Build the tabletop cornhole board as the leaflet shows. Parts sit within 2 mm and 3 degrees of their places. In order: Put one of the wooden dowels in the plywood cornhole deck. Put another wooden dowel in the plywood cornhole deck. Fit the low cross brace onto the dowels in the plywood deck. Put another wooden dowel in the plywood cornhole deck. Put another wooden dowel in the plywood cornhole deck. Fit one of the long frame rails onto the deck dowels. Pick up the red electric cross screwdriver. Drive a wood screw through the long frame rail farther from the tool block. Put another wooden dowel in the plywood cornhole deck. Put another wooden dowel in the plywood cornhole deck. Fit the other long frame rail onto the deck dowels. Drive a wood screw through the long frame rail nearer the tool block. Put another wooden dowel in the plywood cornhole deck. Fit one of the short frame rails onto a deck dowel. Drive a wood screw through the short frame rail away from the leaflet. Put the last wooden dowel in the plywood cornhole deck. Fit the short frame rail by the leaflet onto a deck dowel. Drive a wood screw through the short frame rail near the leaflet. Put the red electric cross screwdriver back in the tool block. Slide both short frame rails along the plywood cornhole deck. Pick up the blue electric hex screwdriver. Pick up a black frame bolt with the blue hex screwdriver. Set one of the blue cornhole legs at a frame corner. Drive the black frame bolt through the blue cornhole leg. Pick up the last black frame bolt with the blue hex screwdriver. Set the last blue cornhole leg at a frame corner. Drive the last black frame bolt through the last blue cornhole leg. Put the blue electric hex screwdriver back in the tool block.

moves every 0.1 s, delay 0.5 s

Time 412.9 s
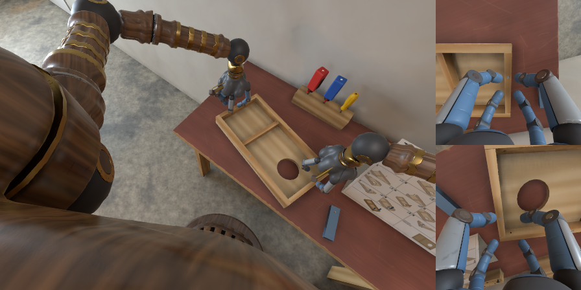C563 R601693320503598519532481593079t500450679i549500679m500549679r451500678e667585239 L518696401500600500402500520042t500531679i531500679m500469679r469500679e425583377

R504494524517509499500
R504494524516509499500
R504494524516509499500
R504495524517510499500e482538489
R504495524517510498500
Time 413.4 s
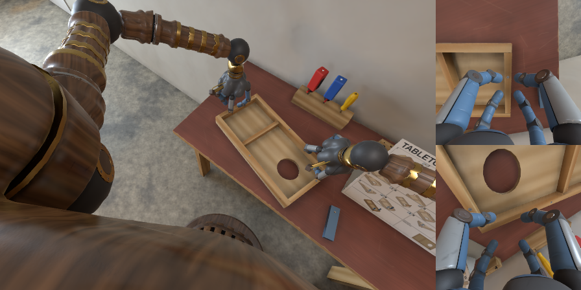C563 R604690334509589544546457578079t500450679i549500679m500549679r451500678e665599228 L518695401500600500402500520042t500531679i531500679m500469679r469500679e425583377

R503495524517509498500
R503495524517509499500
R504495524516510499500e474538497
R503495524516510499500e472536501
R503496525517509498500e470536502
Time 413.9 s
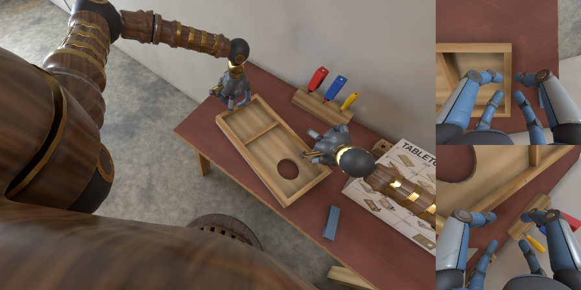C563 R607686348521572566557436552079t500450679i549500679m500549679r451500678e656618221 L518696401500600500402500520042t500531679i531500679m500469679r469500679e425583377

R503496525517509498500e467535504
R503495525516509499500e465534507
R503495525516510499500e464532510
R503496525517510499500e463530513
R503496525517509498500e462528516
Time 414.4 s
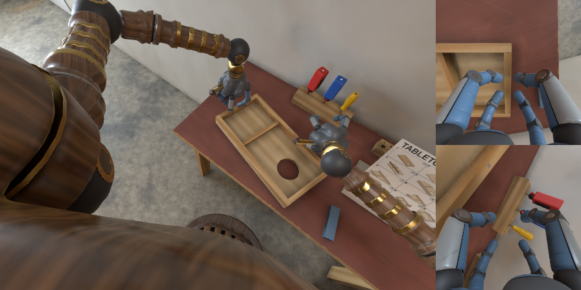C563 R610683363535549580562424520079t500450679i549500679m500549679r451500678e642638220 L518696401500600500402500520042t500531679i531500679m500469679r469500679e425583377

R504496525516509498500e462525519
R503495524516509499500e462521523
R502496523516509499500e464517526
R502497521515509499500e468513528
R504498518510506499500
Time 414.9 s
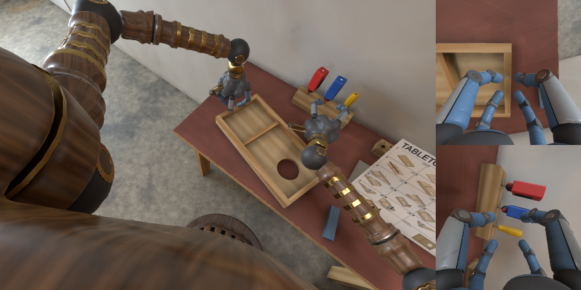C563 R614679378551523583561422484079t500450679i549500679m500549679r451500678e623655226 L518696401500600500402500520042t500531679i531500679m500469679r469500679e425583377

R506499515505502499500
R505499508
hold
hold
hold
